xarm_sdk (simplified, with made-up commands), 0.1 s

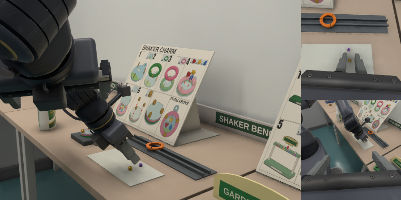R 279 -92 266, 25 82 -51, 96 -25 8, 110. L 486 166 39, 58 8 -81, 13 -99 0, 20. Camera 200 -570 370, 40 89 -23, 91 -41 1
right.set_servo_cartesian([278.9, -92.4, 265.8, 171.5, -58.8, 82.6])
right.set_gripper_position(850)
left.set_servo_cartesian([486.0, 166.1, 39.0, -179.8, -35.9, 7.5])
left.set_gripper_position(152)

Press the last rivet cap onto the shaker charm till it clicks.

right.set_servo_cartesian([279.0, -92.5, 265.7, 171.5, -58.8, 82.7])
left.set_servo_cartesian([485.8, 166.6, 38.3, -179.9, -36.0, 7.5])
